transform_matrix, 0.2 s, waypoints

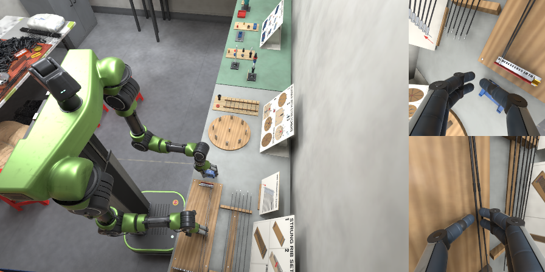R 416 -212 842, 55 -7 -83, 82 -11 55, 8, tips 0 -13 146, 12 12 146, -12 12 147. L 470 107 896, 54 -8 -84, -83 -20 -52, 8, tips 0 13 145, 12 -12 146, -12 -12 146. Base. Camera 474 -470 2178, -4 55 -83, 100 2 -3
right matrix: 0.133 0.825 0.550 0.416 0.991 -0.111 -0.074 -0.212 -0.001 0.555 -0.832 0.842; gripper: 0.008; thumb: 0.000 -0.013 0.146; index: 0.012 0.012 0.146; middle: -0.012 0.012 0.147
left matrix: 0.124 -0.831 0.543 0.470 -0.976 -0.200 -0.082 0.107 0.176 -0.520 -0.836 0.896; gripper: 0.008; thumb: 0.000 0.013 0.145; index: 0.012 -0.012 0.146; middle: -0.012 -0.012 0.146
base: 0.000 0.000 0.000

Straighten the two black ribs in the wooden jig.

right matrix: 0.133 0.825 0.550 0.416 0.991 -0.110 -0.074 -0.212 0.000 0.555 -0.832 0.842; gripper: 0.000; thumb: 0.000 -0.008 0.145; index: 0.012 0.007 0.146; middle: -0.012 0.008 0.147
left matrix: 0.124 -0.831 0.543 0.470 -0.976 -0.200 -0.082 0.107 0.177 -0.520 -0.836 0.896; gripper: 0.009; thumb: 0.000 0.014 0.146
